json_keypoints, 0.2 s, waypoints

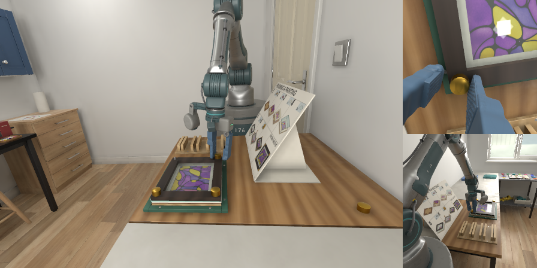R 569 -142 49, -3 -8 -100, -42 -90 9, 37. Base. Camera 1215 -95 352, -94 -13 -32, -11 99 -8
{"arm": {"points": [572.8, -132.1, 169.0, 581.0, -116.5, 46.9, 557.4, -167.8, 52.0]}, "base": [0.0, 0.0, 0.000]}

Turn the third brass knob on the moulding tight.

{"arm": {"points": [573.2, -130.8, 168.7, 574.1, -132.0, 48.3, 565.8, -150.1, 50.1]}, "base": [0.2, 0.3, -0.001]}
